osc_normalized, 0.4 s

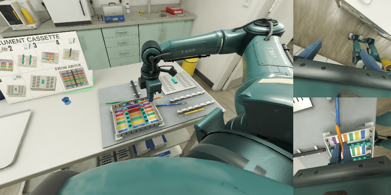R 380 -268 89, 0 0 -100, -96 28 0, 8. L 288 404 329, 0 0 -100, 0 -100 0, 110. Base. Head -35 46. Camera 95 -47 465, 57 -40 -72, -58 -81 0

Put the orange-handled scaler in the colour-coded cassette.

[0.048, 0.408, -0.075, -0.006, 0.002, -0.014, 1.00, 0.000, 0.000, 0.000, 0.000, 0.000, 0.000, -1.00, 0.000, 0.000, 0.000, 0.000, 0.000]
